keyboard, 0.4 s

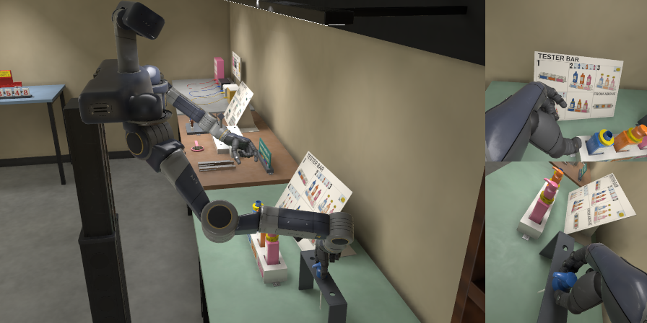R 226 779 1064, -1 100 0, 3 0 100, 26, tips 15 25 124, 23 66 125, 6 66 125, -10 40 66, -22 39 59. L 14 669 1650, 26 67 -70, -94 0 -35, 37, tips 15 -11 124, 15 -83 125, 6 -43 74, -10 -41 66, -22 -39 59. Base. Camera 1797, 0 38 93, 100 1 0

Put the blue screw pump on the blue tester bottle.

R> r23 x18 thumb 3 25 -13 index -1 -14 -5 middle -1 -14 -6 ring 0 0 -5 little 1 1 -3
